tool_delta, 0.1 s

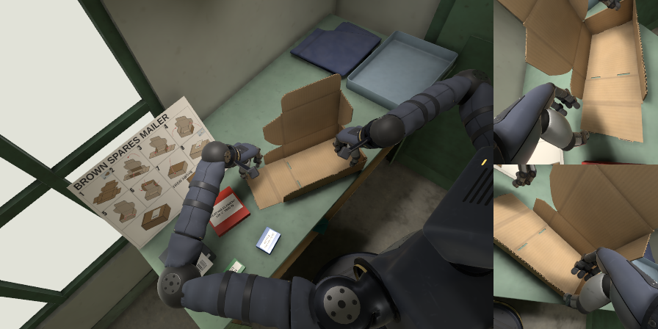R 190 793 466, 6 99 -13, -47 14 87, 36, tips 15 22 125, 21 73 125, 4 73 125, -12 74 122, -27 75 110. L -104 818 460, -4 100 -7, -56 -8 -82, 48, tips 16 -18 125, 21 -75 125, 4 -87 126, -12 -75 122, -28 -77 109. Camera 1712, -12 86 50, 99 14 0

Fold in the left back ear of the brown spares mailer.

R516498503504500507501t500500500i500500500m500500500r500500500l500500500 L455524519501498515497t500500500i500500500m500506500r500500500l500500500
